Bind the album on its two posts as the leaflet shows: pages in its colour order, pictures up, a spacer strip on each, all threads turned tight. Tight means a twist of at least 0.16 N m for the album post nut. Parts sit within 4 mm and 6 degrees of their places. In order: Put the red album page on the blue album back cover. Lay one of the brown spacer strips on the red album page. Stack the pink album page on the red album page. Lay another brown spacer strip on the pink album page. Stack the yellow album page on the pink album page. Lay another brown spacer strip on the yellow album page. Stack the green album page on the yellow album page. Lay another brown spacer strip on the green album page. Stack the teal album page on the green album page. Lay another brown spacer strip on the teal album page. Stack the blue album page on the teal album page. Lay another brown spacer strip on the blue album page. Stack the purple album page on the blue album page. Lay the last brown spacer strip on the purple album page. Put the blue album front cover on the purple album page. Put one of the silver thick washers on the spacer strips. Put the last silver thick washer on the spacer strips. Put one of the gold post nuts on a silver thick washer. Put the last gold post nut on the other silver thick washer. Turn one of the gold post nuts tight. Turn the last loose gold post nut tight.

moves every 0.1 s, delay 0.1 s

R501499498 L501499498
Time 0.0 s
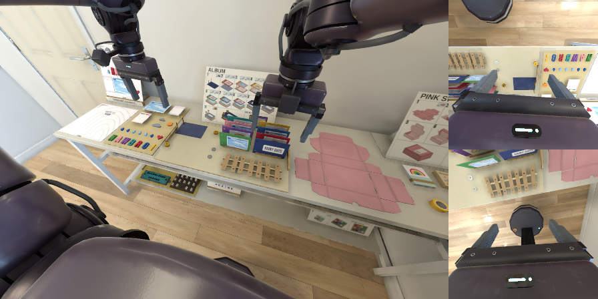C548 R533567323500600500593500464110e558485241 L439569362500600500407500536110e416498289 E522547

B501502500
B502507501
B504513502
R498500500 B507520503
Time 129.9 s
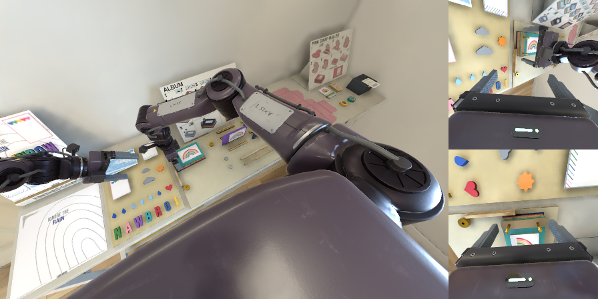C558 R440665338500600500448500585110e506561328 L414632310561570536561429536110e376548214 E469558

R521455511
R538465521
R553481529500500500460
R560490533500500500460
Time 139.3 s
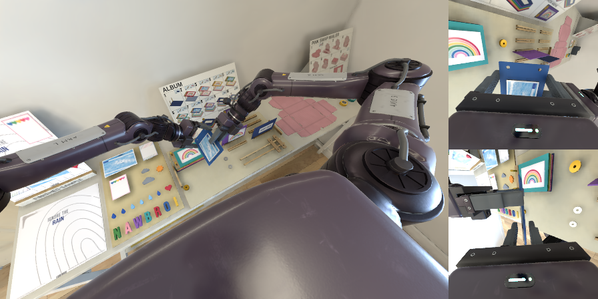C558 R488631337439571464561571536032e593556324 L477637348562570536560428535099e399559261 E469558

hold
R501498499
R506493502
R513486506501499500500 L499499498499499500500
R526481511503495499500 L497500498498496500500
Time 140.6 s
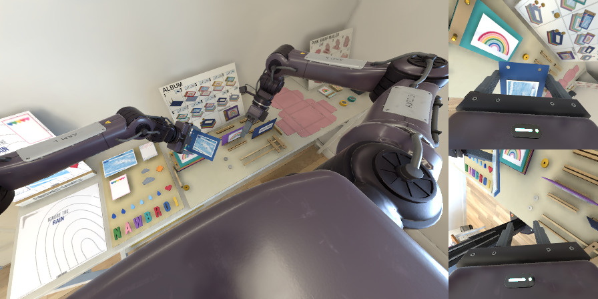C558 R525632348466587463531547583057e597552320 L464644347532587537527454584099e401559263 E469558

R543515509514475495540 L479510494484472505500
R542514510514475496532 L479509494484472505500
R542514510514475495500 L480509493484472504500
R542513510515475495500 L480509493484472504500
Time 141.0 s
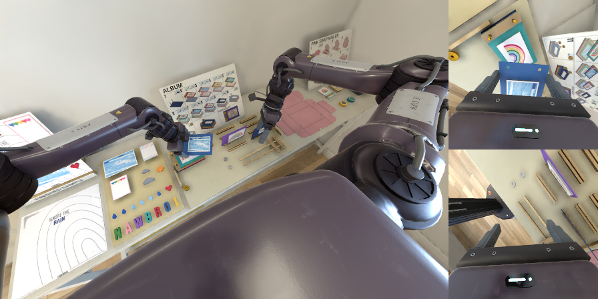C558 R543639354484595473498527596110e600553317 L455649345513596523490478597099e408561269 E469558

R541513510515475496500 L481508492484473505500
R541514511514476496500e514507483 L483510492486476504500e530501516
R538517511513477496500e513508483 L486513493489481503500e528499514
R527529512511482497500 L490513496494489502500
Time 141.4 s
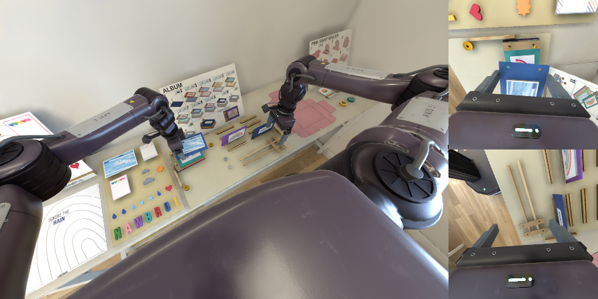C558 R561645359497600491463507593110e607554309 L447653342502600504454498589099e419560275 E469558

R516540511507488498500 L494512497498496501500
R505537507504494499500 L496511497
R499525504 L498507498
R498512501501500500500
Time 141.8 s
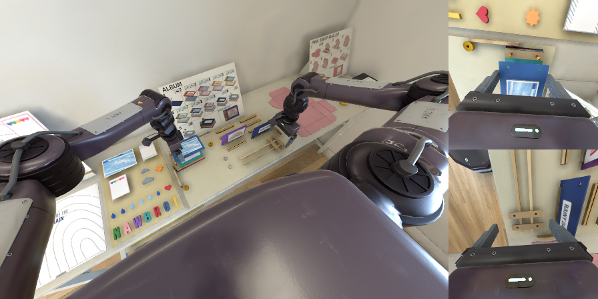C559 R567660364500600499449500586110e605555311 L444658341500600500448500586099e421562276 E469558

L501500497
hold
L500499498
R499499499
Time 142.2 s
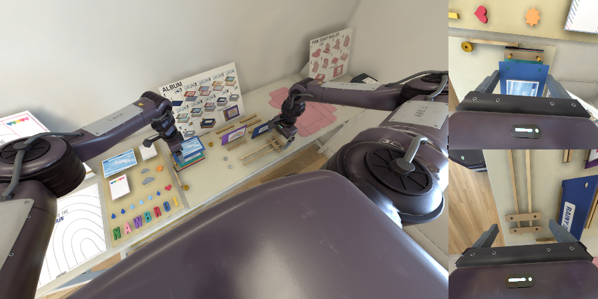C558 R567662364500600500449500586110e605555311 L445658341500600500449500586099e421562276 E469558

hold
hold
hold
L500499497
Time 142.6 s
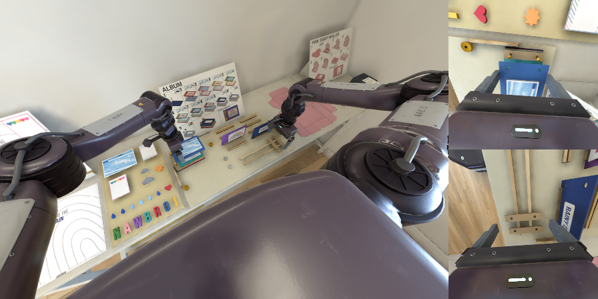C558 R567662364500600500449500586110e605555311 L445658341500600500449500586099e422562276 E469558

L500499497
hold
hold
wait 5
L497499496
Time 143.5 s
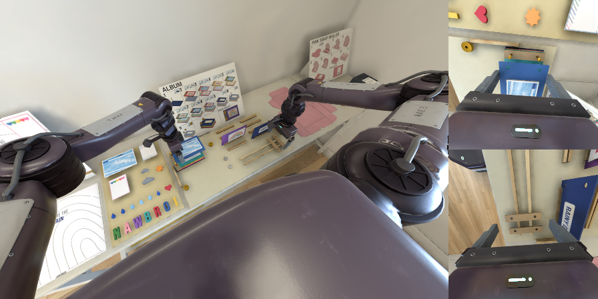C558 R567662364499600500449500586110e605555311 L445658341500600500449500586099e421562276 E469558

L494500494
L492502494
L493503495
L496503496501500500500
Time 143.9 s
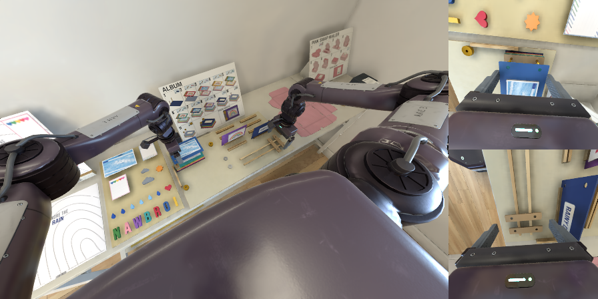C558 R567662364499600500449500586110e605555311 L442659340500600500448500586099e419563275 E469558

L498502497
L499501497
hold
hold
